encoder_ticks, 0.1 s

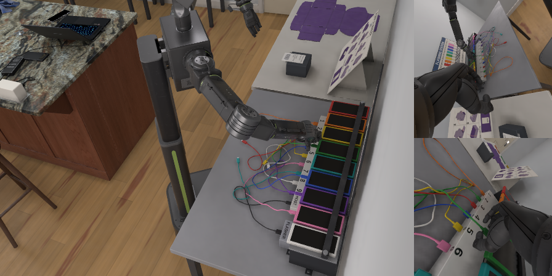R joints 85 81 -118 96 122 -26 -69, 455 -398 101, 13 -9 -99, 59 81 0, 13, tips 15 22 91, 15 57 91, 6 36 62, -8 33 54, -18 33 49. L joints 99 76 -94 130 112 -54 -59, 401 179 316, 34 -6 -94, 18 98 0, 15, tips 14 -20 91, 14 -59 92, 6 -37 62, -8 -34 56, -17 -33 50. Torso joints 859. Base. Camera -87 -1458 1370, 8 70 -71, 97 -22 -11
3013,2970,703,3140,3436,1750,1257,13,15,22,91,15,57,91,6,36,62,-8,33,54,-18,33,49,3171,2914,980,3524,3323,1434,1379,15,14,-20,91,14,-59,92,6,-37,62,-8,-34,56,-17,-33,50,859,0,0,2048

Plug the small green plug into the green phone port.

3013,2969,703,3141,3435,1750,1259,6,15,27,91,15,53,92,6,36,61,-8,34,55,-17,33,50,3171,2914,980,3524,3323,1434,1379,15,14,-20,91,14,-59,91,6,-37,62,-8,-34,55,-18,-33,50,859,0,0,2048
